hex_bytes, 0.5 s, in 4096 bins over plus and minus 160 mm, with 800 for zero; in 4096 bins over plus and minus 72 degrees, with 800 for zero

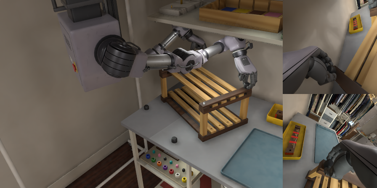R 437 690 1087, 1 100 0, 29 -1 -96, 25, tips 14 26 124, 22 65 125, 5 67 125, -12 42 57, -28 39 52. L 270 691 1450, 1 100 0, -100 1 2, 24, tips 16 -27 124, 22 -65 125, 5 -66 125, -12 -42 57, -27 -38 53. Base. Camera 924, -6 54 84, 99 11 0

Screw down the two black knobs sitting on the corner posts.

7FB7F18008067FC338ACB7FD7CD80280282D8018008338038008008008008008007FE7E97FD80180133AA937FE83D8038027C88048007CA80380180680C7FC80480C800800800
